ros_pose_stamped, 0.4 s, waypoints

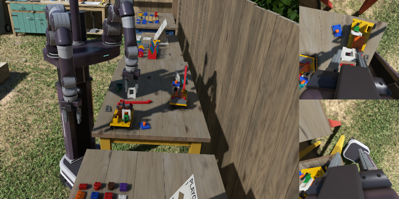R 344 -290 921, 0 0 -100, -75 -67 0, 56. L 418 50 1022, 0 1 -100, -73 -68 0, 48. Base. Camera 1461 -848 1677, -63 63 -46, 69 72 4
right_pose: {position: {x: 0.3443, y: -0.2902, z: 0.9213}, orientation: {x: 0.912, y: -0.409, z: -0.002, w: 0.001}}
right_gripper: {position: 0.0561}
left_pose: {position: {x: 0.4176, y: 0.0499, z: 1.0221}, orientation: {x: -0.918, y: 0.397, z: 0.002, w: 0.003}}
left_gripper: {position: 0.0481}
base: {forward: 0.0000, left: 0.0000, turn_left: 0.000}

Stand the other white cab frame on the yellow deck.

right_pose: {position: {x: 0.3442, y: -0.2905, z: 0.9211}, orientation: {x: 0.912, y: -0.409, z: -0.002, w: 0.001}}
right_gripper: {position: 0.0555}
left_pose: {position: {x: 0.4659, y: -0.0290, z: 0.9960}, orientation: {x: -0.916, y: 0.401, z: 0.001, w: -0.001}}
left_gripper: {position: 0.0381}
base: {forward: -0.0001, left: -0.0001, turn_left: 0.000}
